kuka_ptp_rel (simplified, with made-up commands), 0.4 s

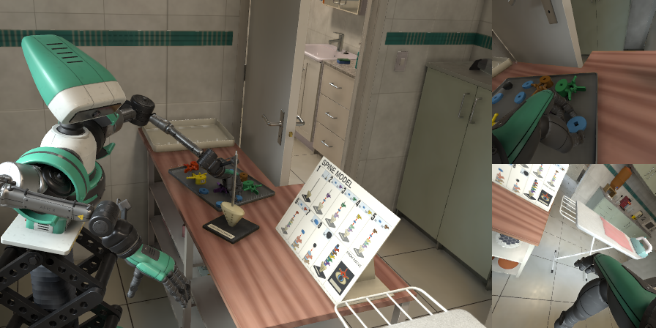R joints 55 133 -49 126 115 -40 2, 370 -456 227, 0 0 -100, 100 0 0, 96, tips 15 -12 123, 21 106 124, 4 106 125, -13 107 122, -28 104 102. L joints 91 73 -104 105 35 -63 125, 558 404 22, 33 -16 -93, -43 -90 0, 14, tips 16 -26 124, 15 -67 125, 6 -44 65, -10 -40 58, -21 -41 53. Torso joints 208. Base. Camera 495 -1348 958, 5 91 -41, 100 -2 7

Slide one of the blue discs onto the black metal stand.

R: PTP_REL {A1 -0.05, A2 -0.05, A3 0.00, A4 -0.04, A5 -0.03, A6 0.01, A7 0.01}
L: PTP_REL {A1 5.51, A2 4.01, A3 6.19, A4 5.78, A5 7.59, A6 -6.51, A7 -10.01}
L: GRIP(0.8)
L: SET_thumb({thumb_x -0.3, thumb_y 8.7, thumb_z 1.3})
L: SET_index({index_x -1.0, index_y -7.8, index_z 1.5})
L: SET_middle({middle_x 0.0, middle_y -0.6, middle_z 2.4})
L: SET_ring({ring_x 0.0, ring_y -1.5, ring_z 0.9})
L: SET_little({little_x 0.0, little_y 0.2, little_z 1.3})
